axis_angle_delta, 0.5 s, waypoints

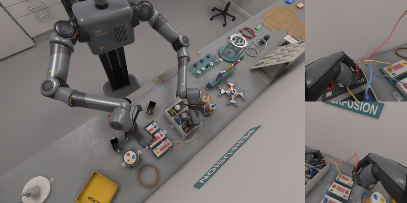R 707 -51 1038, -6 36 -93, 99 16 0, 0, tips 17 42 122, 25 62 126, 6 38 117, -14 43 56. L 740 202 882, 14 -42 -90, -98 -17 -7, 0, tips 16 -46 120, 25 -64 127, 6 -36 116, -14 -43 57. Base. Camera 809 -139 1780, -33 23 -92, 46 89 6

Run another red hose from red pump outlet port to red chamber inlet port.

right position: 0.3 0.1 -0.2; rotation: -0.26 0.97 -0.02 0.2; gripper: 0.0; thumb: 0.9 4.0 -2.5; index: -0.3 -3.8 -2.2; middle: 0.0 -0.9 -0.7; ring: 0.0 0.0 0.0
left position: 0.0 0.0 0.0; rotation: 0.31 0.95 0.05 1.5; thumb: 0.8 -4.0 -2.8; index: -0.3 3.8 -1.8; middle: 0.0 0.7 -0.6; ring: 0.0 0.1 0.0
base: 0.0 0.0 0.0
